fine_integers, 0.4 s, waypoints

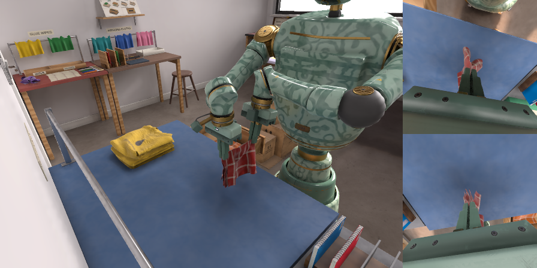R 510 -78 936, -5 0 -100, -4 -100 0, 2. L 365 -73 932, 20 -2 -98, 3 100 -1, 3. Base. Camera 971 353 1376, -57 -66 -50, -74 67 -4
50965,-7759,93558,-31370,647,819,241,36537,-7270,93245,454,29441,-260,303,0,0,0

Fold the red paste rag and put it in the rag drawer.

47762,-8044,93865,-31355,641,969,0,33325,-7552,93599,425,29630,-200,0,-18,3,1
